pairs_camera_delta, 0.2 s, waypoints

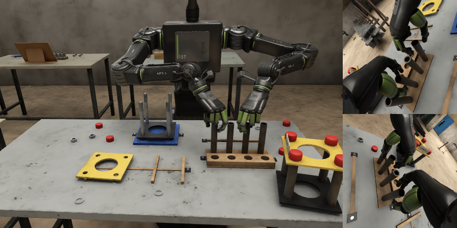R 162 46 998, 2 92 39, 73 25 -63, 40, tips 15 19 124, 24 74 125, 6 74 125, -10 41 66, -22 39 59. L 282 49 987, 3 92 39, 67 -31 67, 39, tips 15 -19 124, 24 -73 125, 6 -73 125, -10 -40 66, -21 -39 59. Base. Camera 1359, -3 -92 -39

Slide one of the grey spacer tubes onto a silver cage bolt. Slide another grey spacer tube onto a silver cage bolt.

R: position x=+0 y=+3 z=+1 rotation rx=-0.1 ry=+0.0 rz=+0.0 grip=-8 thumb thumb_x=+0 thumb_y=+4 thumb_z=+0 index index_x=+0 index_y=-5 index_z=+0 middle middle_x=+0 middle_y=-5 middle_z=+0 ring ring_x=+0 ring_y=+0 ring_z=+0 little little_x=+0 little_y=+0 little_z=-1 | L: position x=+0 y=+4 z=+2 rotation rx=-0.1 ry=-0.1 rz=+0.0 grip=-8 thumb thumb_x=+0 thumb_y=-4 thumb_z=+0 index index_x=+0 index_y=+5 index_z=+0 middle middle_x=+0 middle_y=+5 middle_z=+0 ring ring_x=+0 ring_y=+0 ring_z=+0 little little_x=+0 little_y=+0 little_z=-1 | base forward=+0 left=+0 turn_left=+0.0
